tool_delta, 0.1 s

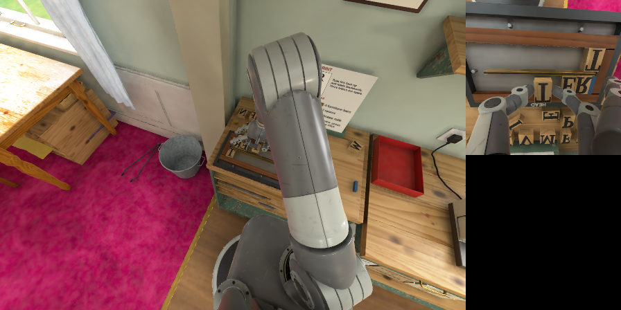R 114 802 507, -5 100 2, -92 -5 39, 32, tips 0 -30 176, 30 116 164, 0 26 178, -30 115 164. Base. Camera 878, 0 87 50, 100 0 0

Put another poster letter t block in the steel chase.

R500499511500500501485t500501500i500500500m500498499r500501499
